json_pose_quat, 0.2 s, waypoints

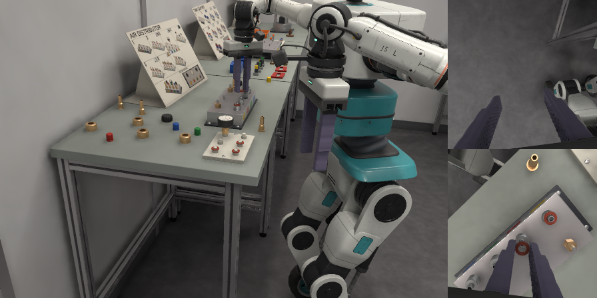R 314 -263 964, 0 0 -100, 96 30 0, 22. L 299 400 1029, 0 0 -100, 0 -100 0, 68. Base. Camera 595 1098 1390, -15 -89 -43, -99 15 2
{"right": {"position": [0.314, -0.263, 0.964], "rotation": [0.002, 0.593, 0.805, 0.000], "gripper": 0.022}, "left": {"position": [0.299, 0.400, 1.029], "rotation": [0.001, 1.000, 0.000, 0.002], "gripper": 0.068}, "base": [0.000, 0.000, 0.000]}

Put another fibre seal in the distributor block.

{"right": {"position": [0.313, -0.263, 0.950], "rotation": [0.001, 0.593, 0.805, 0.000], "gripper": 0.017}, "left": {"position": [0.299, 0.400, 1.028]}}
